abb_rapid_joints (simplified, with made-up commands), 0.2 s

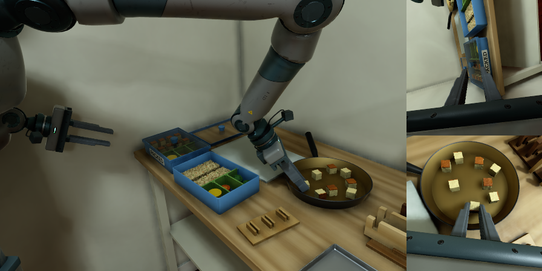R joints 44 87 -102 108 -150 64 148, 272 -723 25, -1 -57 -82, -100 2 0, 21. L joints -7 8 -42 131 21 -59 74, 375 -139 157, 42 -79 -44, -25 37 -89, 30. Torso joints 866. Base. Camera -441 -532 512, 91 10 -41, 7 -99 -9
T_ROB_R: MoveAbsJ [43.8,86.7,-102.2,108.2,-150.3,64.3,147.8], v10, fine, tool0;
T_ROB_R: g_MoveTo 20.9;
T_ROB_L: MoveAbsJ [-6.9,8.5,-42.4,130.6,20.8,-58.7,74.2], v10, fine, tool0;
T_ROB_L: g_MoveTo 30.0;
Set_torso [866.0];
Set_base [0.0,0.0,0.0];

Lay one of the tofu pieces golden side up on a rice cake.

T_ROB_R: MoveAbsJ [44.6,88.7,-101.2,110.5,-149.4,65.1,146.1], v50, fine, tool0;
T_ROB_R: g_MoveTo 20.3;
